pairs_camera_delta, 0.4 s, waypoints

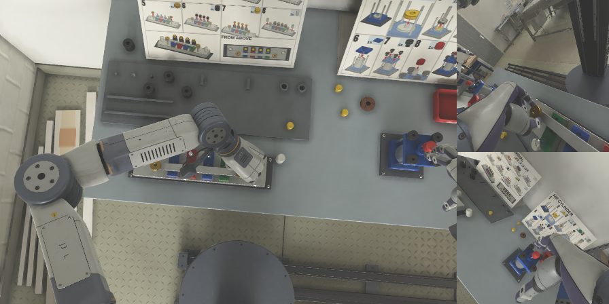R 455 61 852, -1 16 99, -22 -96 15, 96, tips 15 -12 123, 21 106 124, 4 106 125, -13 107 122, -28 104 102. L 33 49 984, -2 16 99, -80 -59 8, 11, tips 15 -29 124, 15 -66 126, 6 -43 74, -10 -41 65, -21 -39 59. Camera 1078, 1 -16 -99

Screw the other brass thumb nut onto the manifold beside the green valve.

R: position x=+0 y=+0 z=+0 thumb thumb_x=+0 thumb_y=+0 thumb_z=+0 index index_x=+0 index_y=+0 index_z=+0 middle middle_x=+0 middle_y=+0 middle_z=+0 ring ring_x=+0 ring_y=+0 ring_z=+0 little little_x=+0 little_y=+0 little_z=+0 | L: position x=+0 y=+0 z=+0 rotation rx=+0.2 ry=+0.6 rz=+3.9 grip=-11 thumb thumb_x=+4 thumb_y=-35 thumb_z=-16 index index_x=+7 index_y=+36 index_z=-18 middle middle_x=+0 middle_y=+0 middle_z=-5 ring ring_x=+0 ring_y=+0 ring_z=-4 little little_x=+1 little_y=+0 little_z=-4
